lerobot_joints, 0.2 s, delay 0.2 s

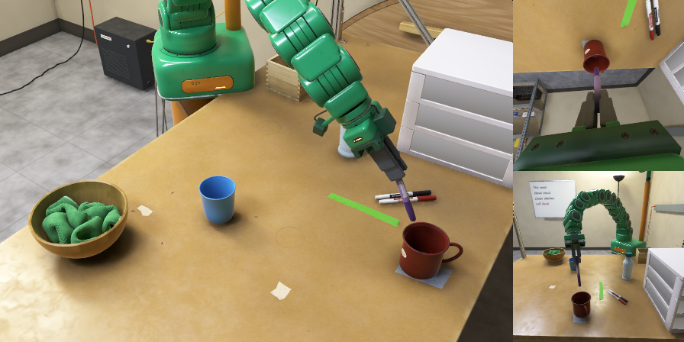R joints -10 19 -2 12 38 18 -63, 882 334 981, 31 55 -77, -86 51 2, 12. Camera 1558 -22 1568, -77 11 -63, 16 99 -1
{"j1.pos": -10.0, "j2.pos": 19.0, "j3.pos": -2.1, "j4.pos": 11.8, "j5.pos": 38.5, "j6.pos": 17.5, "j7.pos": -62.6, "grip.pos": 12}

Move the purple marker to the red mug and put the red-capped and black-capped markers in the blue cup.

{"j1.pos": -11.3, "j2.pos": 20.0, "j3.pos": -1.8, "j4.pos": 11.3, "j5.pos": 40.5, "j6.pos": 16.8, "j7.pos": -64.9, "grip.pos": 1}
